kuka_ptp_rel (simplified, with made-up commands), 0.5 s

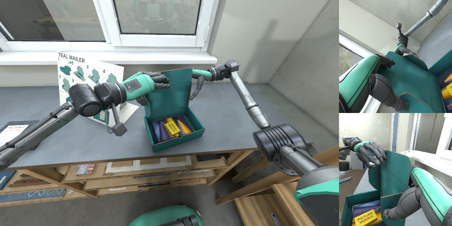R joints 56 32 -18 67 110 -91 -36, 555 -172 966, -33 64 -69, 50 74 45, 75, tips 15 1 124, 21 91 125, 4 90 125, -13 87 122, -27 89 109. L joints 57 42 -52 121 53 -34 -10, 510 -44 997, 55 -43 -72, -15 80 -59, 96, tips 13 11 122, 21 -105 124, 4 -106 125, -12 -107 121, -28 -106 101. Torso joints 208. Base. Head -12 36. Camera 158 -18 1258, 68 -16 -72, -20 -98 3

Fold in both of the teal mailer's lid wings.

R: PTP_REL {A1 0.02, A2 -0.01, A3 -0.01, A4 -0.06, A5 0.00, A6 -0.02, A7 -0.03}
R: GRIP(75.6)
R: SET_little({little_x -0.9, little_y -0.5, little_z 0.1})
L: PTP_REL {A1 0.21, A2 -0.23, A3 -0.12, A4 -0.22, A5 0.02, A6 -0.38, A7 0.08}
L: SET_little({little_x -0.1, little_y 1.0, little_z -0.3})
